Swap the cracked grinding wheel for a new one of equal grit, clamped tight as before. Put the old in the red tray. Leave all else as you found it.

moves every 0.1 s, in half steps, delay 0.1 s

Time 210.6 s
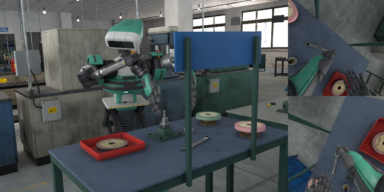C510 R524554568591538515472585455028t555604575i527644597m504650607r482645598l461620588e425537627 L539553580420538455449416518030t556396575i527357597m504346602r483355598l460377585e577510692

L594504494500504500500
L575504495
R499500498 L552502495500502500500
L527500498
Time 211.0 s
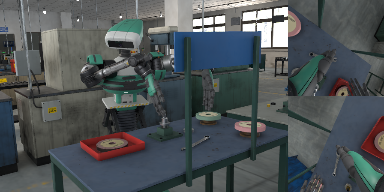C510 R527554568591538514472585455028t555604575i527644597m504650607r482645598l461620588e429537628 L558554579418538457451415519030t556396575i527357597m504346602r483355598l460377585e579515692

L508500499
hold
hold
R498498501
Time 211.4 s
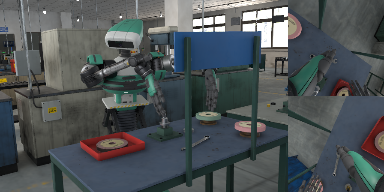C510 R527554568591538515472585455028t555604575i527644597m504650607r482645598l461620588e430537628 L560554579418538457451415520030t556396575i527357597m504346602r483355598l460377585e578517691

hold
B500503502
B502512509
B503525520
B505539531
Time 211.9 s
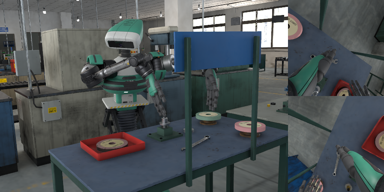C510 R529554569591537515473585455028t555604575i527644597m504650607r482645598l461620588e432536628 L562554580419538456450416519030t556396575i527357597m504346602r483355598l460377585e581517692

B506550540
B506557545
L506500504498500501500 B506559547
B506557546
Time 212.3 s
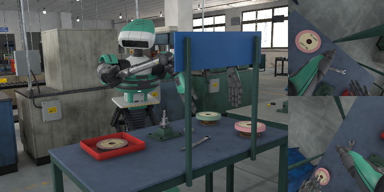C510 R568555581589538526478585452028t555604575i527644597m504650607r482645598l461620588e464537629 L599554596424538447449415513030t556396575i527357597m504346602r483355598l460377585e604517710

B505552543
B504544536
B504533527
B503519516
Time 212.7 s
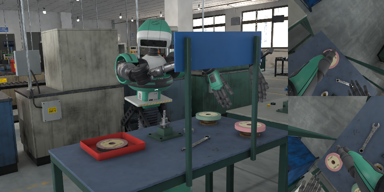C510 R609554602585538537484585449028t555604575i527644597m504650607r482645598l461620588e499536635 L638554620431537438448415507030t556396575i527357597m504346602r483355598l460377585e628517734

hold
hold
hold
hold
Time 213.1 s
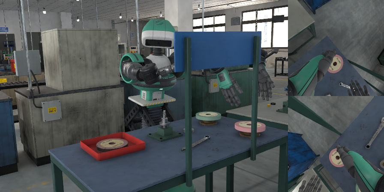C510 R616554606584538539485585449028t555604575i527644597m504650607r482645598l461620588e506536637 L645554626433538436447415506030t556396575i527357597m504346602r483355598l460377585e632517739

hold
hold
hold
hold
